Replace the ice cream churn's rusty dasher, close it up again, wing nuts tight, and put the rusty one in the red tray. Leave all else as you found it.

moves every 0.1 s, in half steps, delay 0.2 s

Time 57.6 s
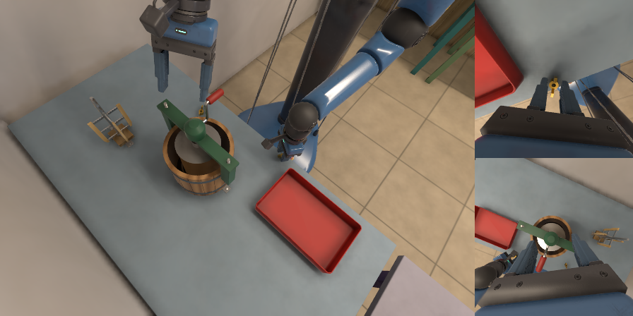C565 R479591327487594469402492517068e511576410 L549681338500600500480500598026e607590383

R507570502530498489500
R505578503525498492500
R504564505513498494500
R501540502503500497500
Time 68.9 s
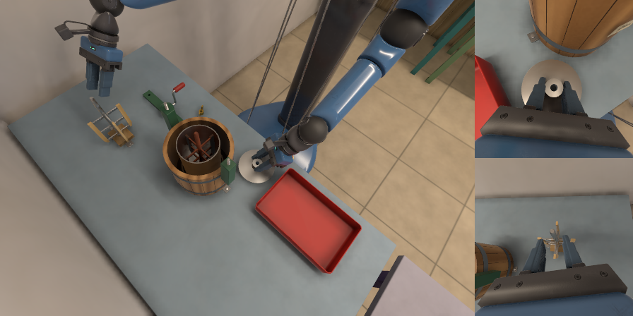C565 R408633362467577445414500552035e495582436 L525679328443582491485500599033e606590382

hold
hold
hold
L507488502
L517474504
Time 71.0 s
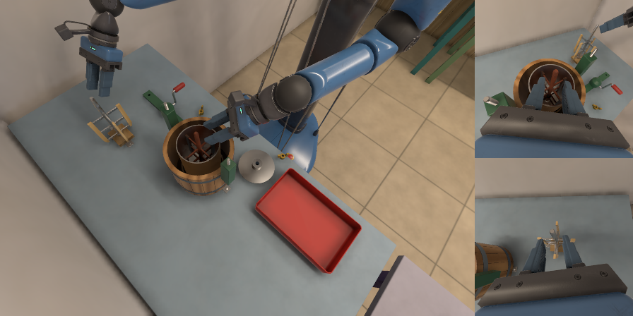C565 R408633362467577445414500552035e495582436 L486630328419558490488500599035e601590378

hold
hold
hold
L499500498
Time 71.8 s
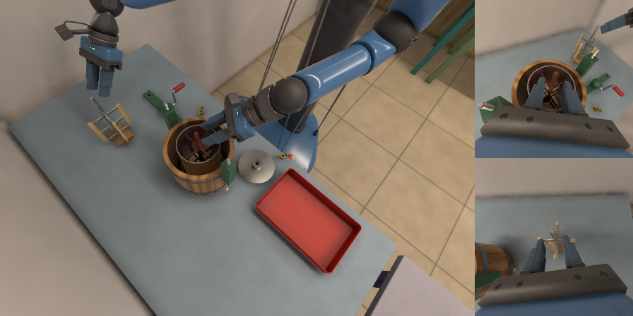C565 R408633362467577445414500552035e495582436 L485631328419558490488500599035e599590378

L501500502
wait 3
R495510491 L493506498
R490522482498500501500 L483514499500502503500
R486534475 L470522497
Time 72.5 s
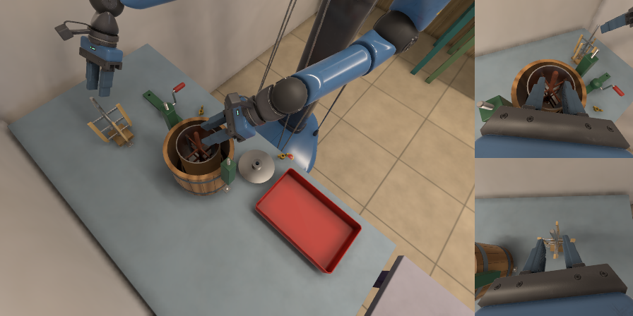C565 R408634362467577445414500552035e495582436 L485631328419558490488500599035e599590378

R483542472 L465526493
R481542469 L462526493
R481540469 L465526496
R485532476 L472522498
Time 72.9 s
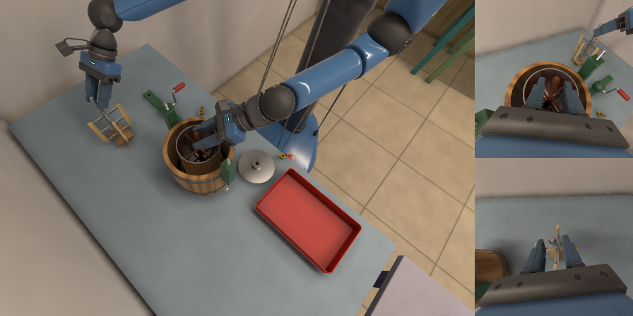C565 R405642356467576445414500552035e490579432 L479636327418557491489500599035e594589375

R490524482 L477514499
R495514491 L489506499
hold
hold
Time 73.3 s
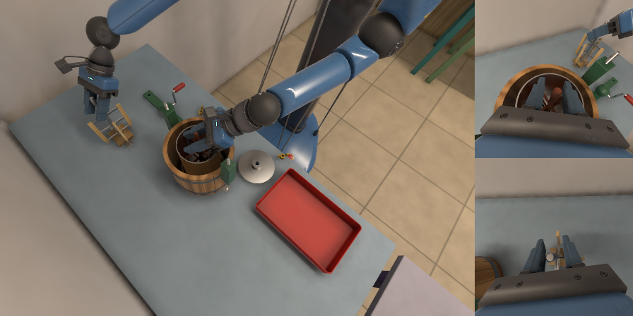C565 R401649351467576445414500552035e482572425 L472640326418557491489500599035e588587371

R501498502500500500465 L500498500500500500465
hold
L500500500
hold
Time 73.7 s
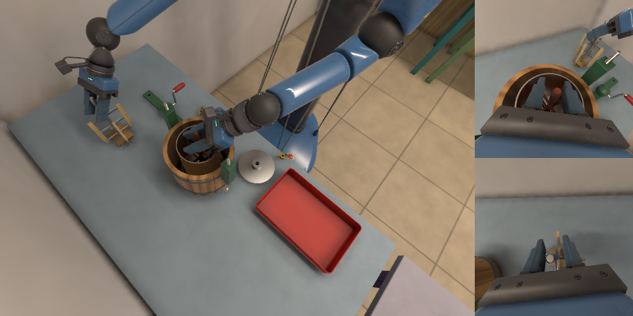C565 R401649351467576445414500552035e481571424 L472640326418557491489500599035e587587371

hold
hold
hold
hold
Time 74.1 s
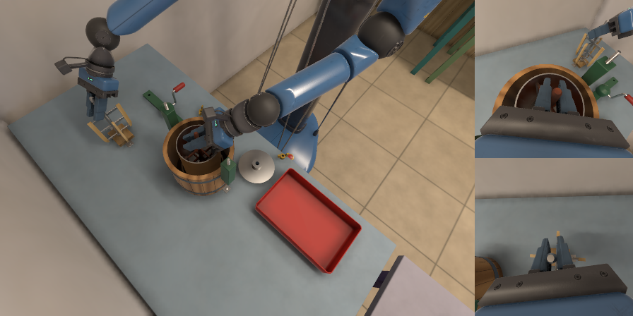C565 R401649351467576445414500552016e481571425 L472641326418557491489500599016e587587371

L500484500
R500498500 L500464500
R500484500 L500442500
R502468499 L501424502
R506442495500498503500 L501410502
R514424488498494504500 L503404500
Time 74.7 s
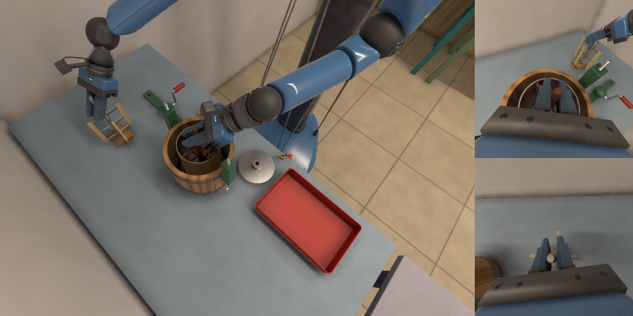C565 R401648351467577445414500552016e482571425 L472634326418557491489500599016e589588372

R530416471497490505500 L503404500
R546416452494488505500 L501406502499500498500
R561424442492486507500 L504414505493502492500
R566432439491486508500 L511428509488504486500
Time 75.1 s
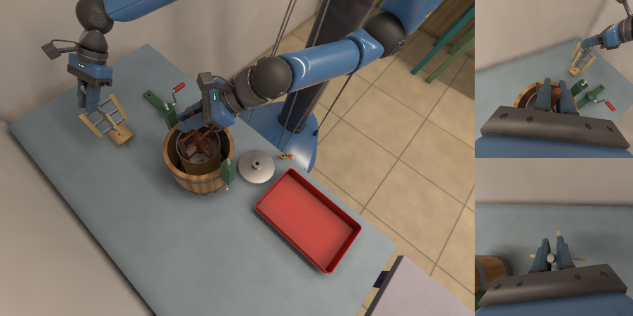C565 R405633348467575443412498548016e488576427 L473614326418557491489500599016e589588372

R573438441492488507500 L526452520484508479500
R579440444494488505500 L540474531483510472500
R584444450495488504500 L556498536482510470500
R587448453495488504500 L566518535482510470500
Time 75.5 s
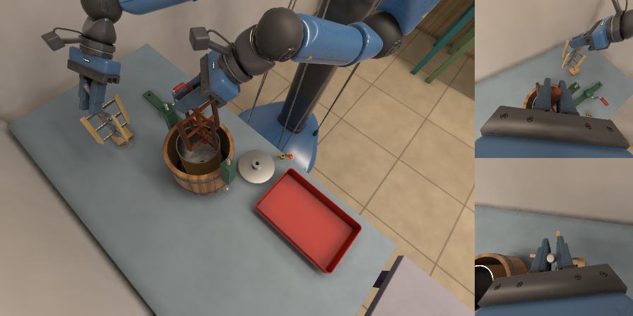C565 R419618334469570436408496539016e496579426 L476598328425565488492509599016e586587371

R592452456498488504500 L572534527484512469500
R596454461501488502500 L577546518485512468500
R600458468502486499500 L579556508485514468500
R602462477503484497500 L578558498484514469500
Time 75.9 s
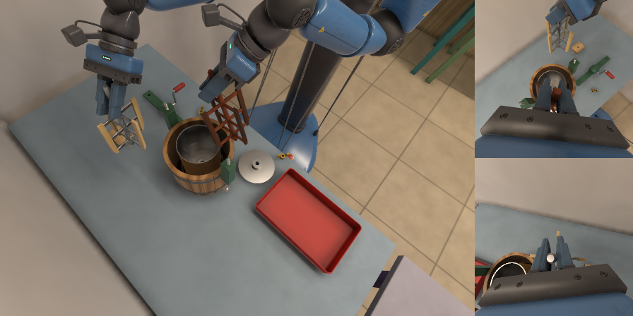C565 R438607324473568432405494531016e503581425 L489601335440578484503523597016e591588375

R606466487507484496500 L580560488484514469500
R606472497509484495500 L579562481485514468500
R603488508510482494500 L577562472485514468500
R593502515511480491500 L576562465485514468500
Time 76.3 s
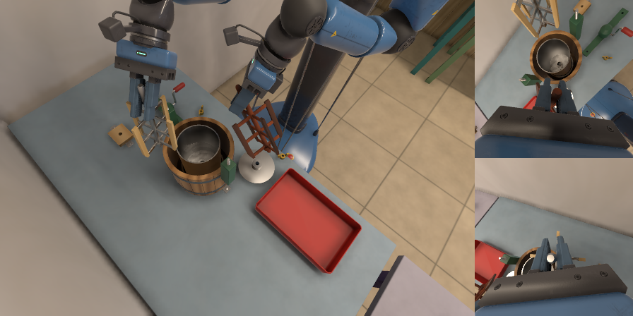C565 R460598318482571432402494521016e509582424 L506614335457588479520532593016e600590379

R559516512506484492500 L575562458485514468500
R525524507503490495500 L570562452486514469500
R505518503 L566562448488514468500
L565560443487514467500
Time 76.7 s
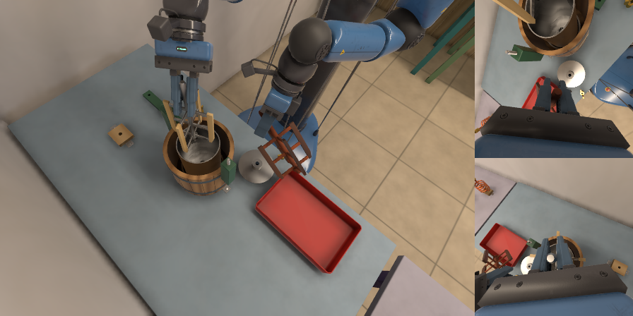C565 R479598320494576435400499508016e514584425 L523628327476593472538535586016e605590382

L562558440488514468500
L561558439488514468500
L558558439488516468500
L552558438489516467500
